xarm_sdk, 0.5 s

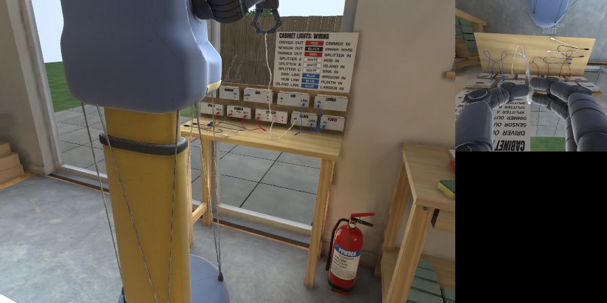R 570 -242 1372, 11 1 -99, 5 100 2, 1, tips 0 -14 159, 15 7 160, -15 12 161. Camera -963 -661 1377, 86 34 -37, 38 -93 1
arm.set_servo_cartesian([569.5, -242.0, 1372.3, 179.1, 6.3, 176.8])
arm.set_gripper_position(3)
arm.move_thumb(0.0, -13.7, 159.1)
arm.move_index(15.2, 6.5, 160.3)
arm.move_middle(-15.2, 12.0, 160.9)

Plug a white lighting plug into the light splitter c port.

arm.set_servo_cartesian([569.4, -242.2, 1372.5, 179.1, 6.3, 176.8])
arm.set_gripper_position(0)
arm.move_thumb(0.0, -2.7, 152.2)
arm.move_index(15.2, -2.0, 155.4)
arm.move_middle(-15.2, 2.1, 155.8)
